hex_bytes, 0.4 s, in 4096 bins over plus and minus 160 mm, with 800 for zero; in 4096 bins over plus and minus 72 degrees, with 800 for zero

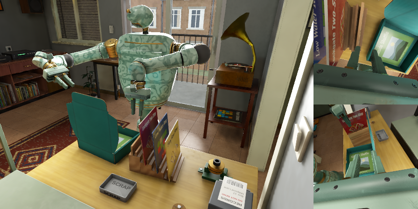R -436 315 945, 75 50 -44, -51 0 -86, 28. L -91 419 851, -5 99 -16, -92 1 38, 28. Base. Camera 662, 0 40 91, 100 -1 0

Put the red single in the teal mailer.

800800800800800800BEB9EF56B44088C73A7CFBE8800800800
